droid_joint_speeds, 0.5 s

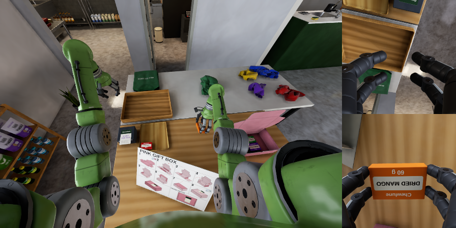R joints 15 0 87 2 62 -139 45, 469 -261 972, -29 22 -93, 95 -5 -31, 80, tips 18 -49 147, 18 46 147, -18 46 147, -18 -49 147. L joints 8 17 83 27 62 -148 -26, 615 262 1201, 24 0 -97, -17 98 -4, 36, tips 18 26 146, 18 -26 146, -18 -26 147, -18 26 146. Torso joints 803. Base. Camera 108 -9 1640, 59 -7 -81, -12 -99 0

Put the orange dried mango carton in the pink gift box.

[0.59, -0.29, 0.19, 0.14, 0.03, -0.14, -0.58, 0.48, 0.000, 0.000, 0.000, 0.000, 0.000, 0.000, 0.000, 0.000, 0.000, 0.000, 0.000, 0.000, 0.00, 0.01, -0.01, 0.00, 0.00, 0.00, 0.00, 0.72, 0.000, 0.000, 0.000, 0.000, 0.000, 0.000, 0.000, 0.000, 0.000, 0.000, 0.000, 0.000, 0.000, 0.000, 0.000, 0.000]
